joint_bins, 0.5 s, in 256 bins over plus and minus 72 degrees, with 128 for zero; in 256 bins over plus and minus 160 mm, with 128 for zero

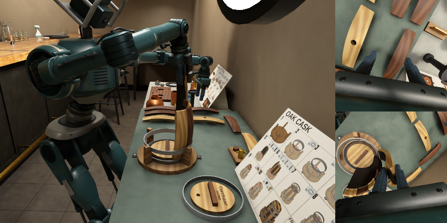R joints 108 6 -83 87 -72 84 -89, 404 101 308, 3 26 -96, 12 96 26, 20. L joints 43 81 -42 91 86 -97 40, 381 512 120, -10 -3 -99, -55 84 3, 66. Torso joints 380. Base. Camera 705 -790 531, -35 87 -36, 92 38 4

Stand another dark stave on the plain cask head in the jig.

128 128 128 128 128 128 128 0 125 129 123 130 109 134 114 154 128 128 128 128
